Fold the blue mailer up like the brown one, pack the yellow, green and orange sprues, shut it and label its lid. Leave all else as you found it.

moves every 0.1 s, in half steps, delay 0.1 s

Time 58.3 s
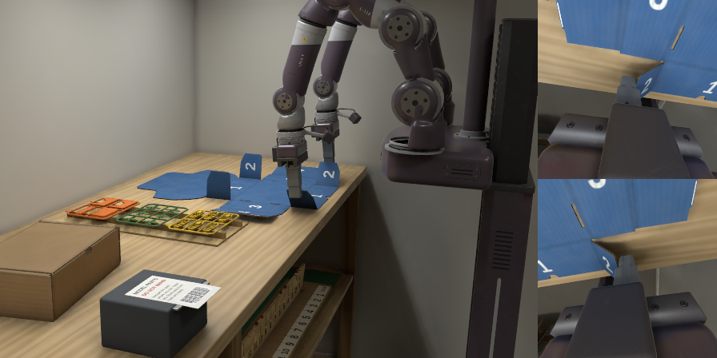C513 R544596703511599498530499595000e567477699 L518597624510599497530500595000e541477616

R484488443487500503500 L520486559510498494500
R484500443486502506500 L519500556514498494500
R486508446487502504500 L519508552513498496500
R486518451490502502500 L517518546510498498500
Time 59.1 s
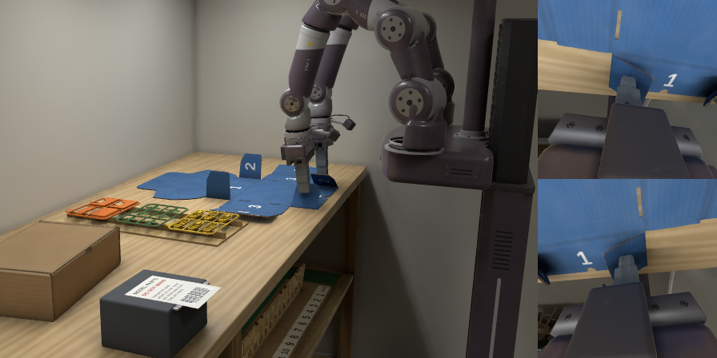C513 R538601685506599488530510595000e563480692 L524602643512599507528490595000e541481624

R499530488504500513500 L505532512504500513500
R500522496509500509500 L504522504498500513500
R499512497511500505500 L504510502495500511500
L502504501
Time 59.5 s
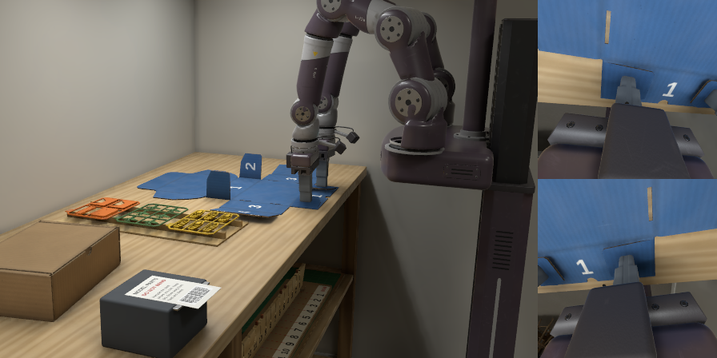C513 R537607682499600494530506595000e559484687 L525607645502600507529493595000e541484629

R501496498 L502498501498500499500
R502462501492500489500 L501464498500500487500
R502426505483500480500 L499424493502500474500
R504414511480498486500 L496408489506502479500
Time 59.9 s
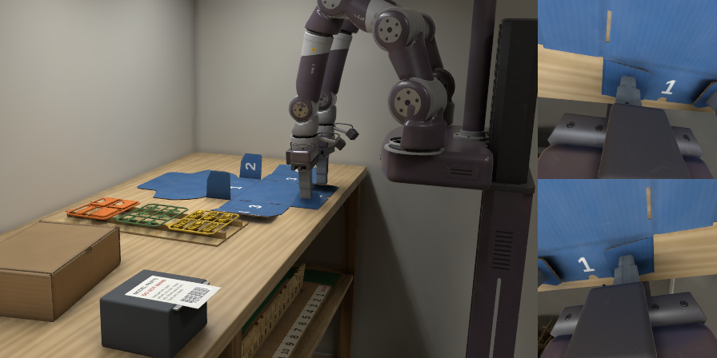C513 R537602683503600491530508595000e561482688 L525603645507600507529492595000e542483629

R507426513484492496500 L493418492512510490517
R512448512488468505500 L486446511513532500500
R515466514492446512500 L479472532512556508520
R520482514493434514500 L474490547510568512500
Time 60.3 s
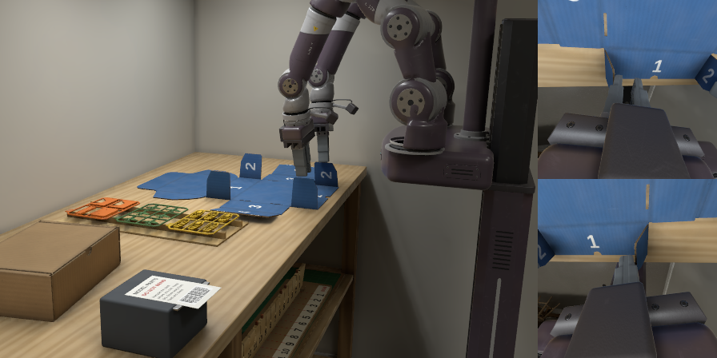C513 R540588685506598482509518598000e571473694 L522589647514598512548483586032e547474621

R521488512493430514500e518486509 L474496552511570514516e498506513
R522492509495430515500 L474496552513570515500
R522492509495430515500 L477496551513570515515
R521494506495430515500 L477496551513568515500
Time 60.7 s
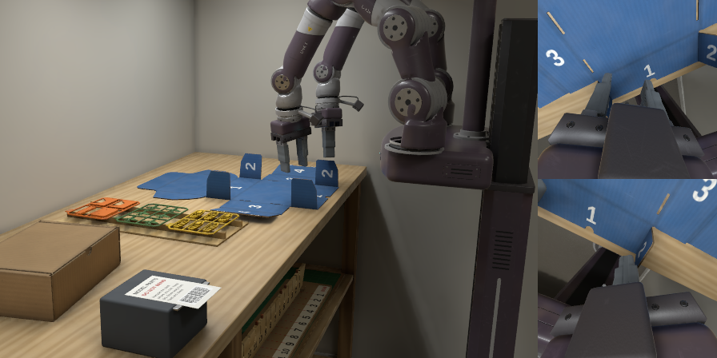C513 R544586688504598480460520589000e575471695 L516588658510599513585485550063e546477626

R519494507494434513500 L478496549512564512500
R512496504496458509500 L487496531507542508500
hold
hold
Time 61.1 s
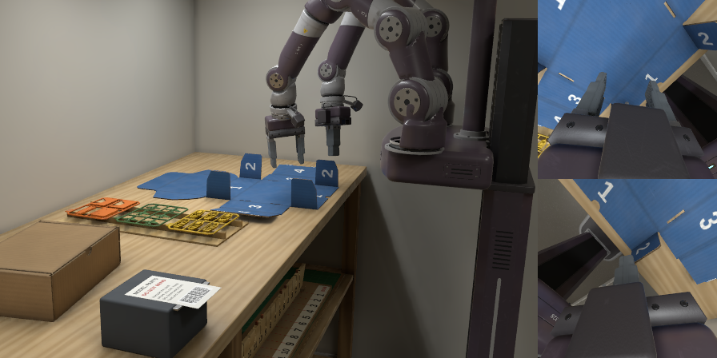C513 R546586689504597478433519571000e578470696 L513587665508598515597489520063e545479629

hold
hold
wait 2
R503498499 L504498497
hold
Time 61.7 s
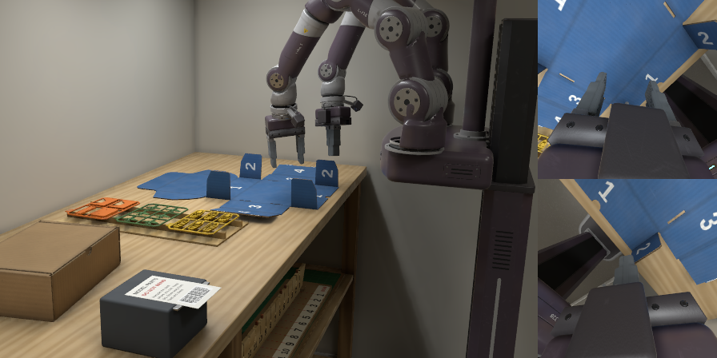C513 R546586689504597478433519572000e578470696 L513587665508598516597489521063e545479629

hold
hold
R508498502499472506500 L492498521505528507515
R515496505496444512500 L481498542510556512531
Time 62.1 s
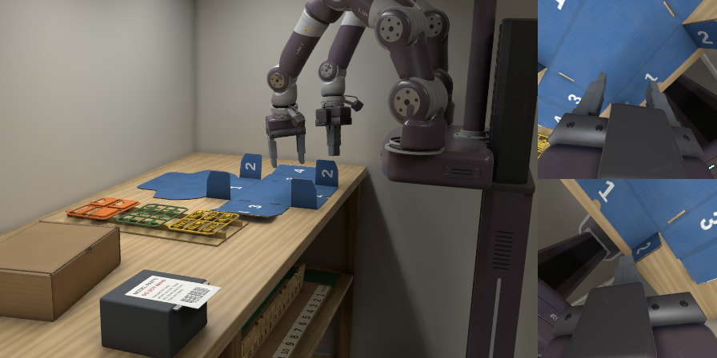C513 R546586689504597478432519570000e578470696 L513587665508598516598489519063e545479629

R521494508495432515500 L478496554511570514500
R521494508493436514500 L480496550511566514500
R514496503496458509500 L487498531509542509500
L495498511
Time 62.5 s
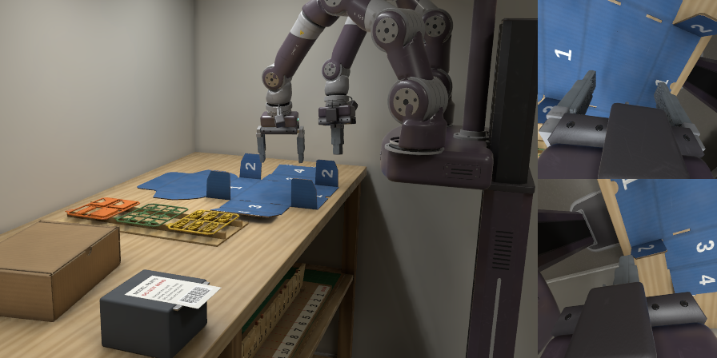C513 R550585691505597476406513532000e581470697 L509587675507598519596499473094e543482633

hold
R501498498
R504500497 L503506499
R521514490 L503538504
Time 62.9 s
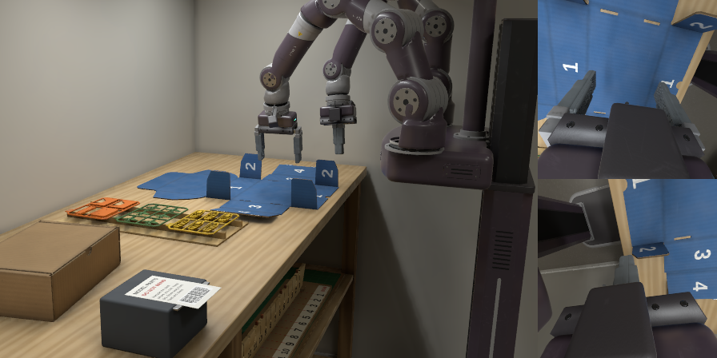C513 R550585690505597476405512530000e581470697 L508587676507598520595499470094e542483633

R534530481 L502572505500502500500
R528548485500502500500e497508496 L500582504e467548530
R510562494 L501574503e471544528
R500570500e437548511 L502560501e485524513
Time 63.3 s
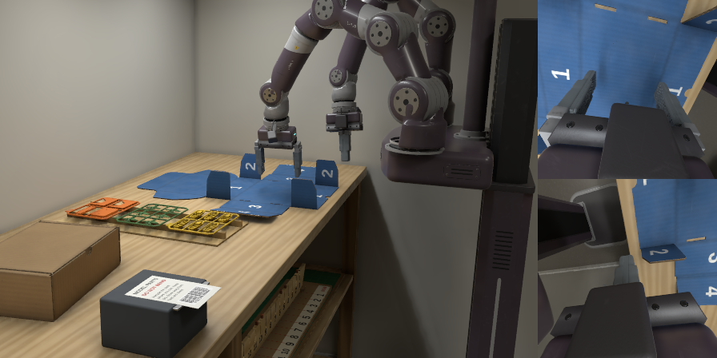C513 R554591688505597476405512530000e580473696 L508599677507598520595499469094e538489637

R500566500 L501544498
R502540501502500501500 L501522498
L504510497
R500500500 L504508497
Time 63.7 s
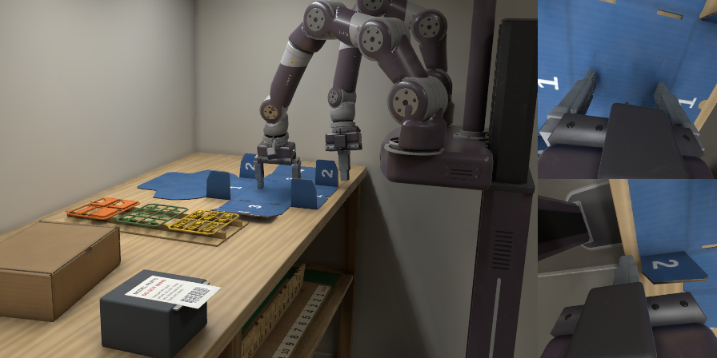C513 R554604688505597476406512530000e570482698 L508608677506598520595501469094e535495640

hold
R498498499 L504508497
R490498502 L504512497
R479496505 L504516497
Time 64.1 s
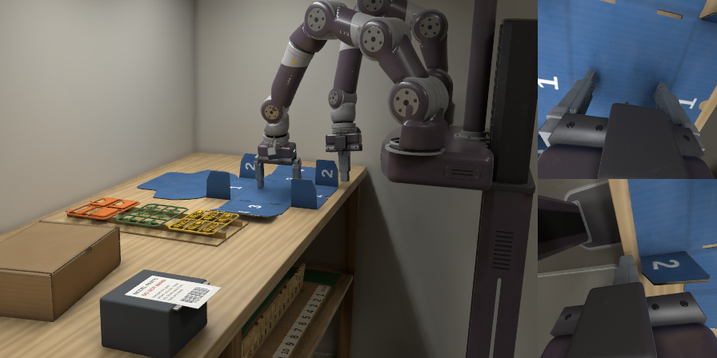C513 R554604688505597476405512530000e570482698 L508608677506598520595501469094e535495640

R476480508
R471462508 L504518497
R469456509
R464456509
